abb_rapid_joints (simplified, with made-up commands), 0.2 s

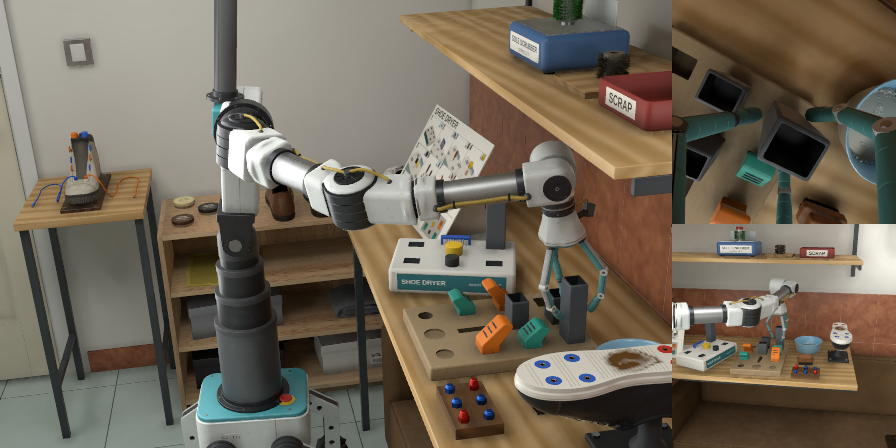R joints 88 59 -68 49 -101 89 -106, 679 -557 99, 17 1 -98, 8 -100 0, 53, tips 0 -33 199, 28 17 199, -28 17 199. Torso joints 274. Base. Camera 203 -1986 888, 2 92 -38, 100 -5 -5
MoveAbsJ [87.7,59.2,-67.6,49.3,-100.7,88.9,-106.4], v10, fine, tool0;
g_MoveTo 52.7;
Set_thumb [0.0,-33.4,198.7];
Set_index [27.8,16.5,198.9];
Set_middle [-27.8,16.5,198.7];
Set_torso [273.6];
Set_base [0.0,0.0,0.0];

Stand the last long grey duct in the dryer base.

MoveAbsJ [87.7,59.2,-67.6,49.3,-100.7,88.8,-106.4], v10, fine, tool0;
g_MoveTo 58.8;
Set_thumb [0.0,-36.3,199.5];
Set_index [30.8,18.1,199.6];
Set_middle [-30.7,18.1,199.4];
Set_base [0.0,-0.1,0.0];
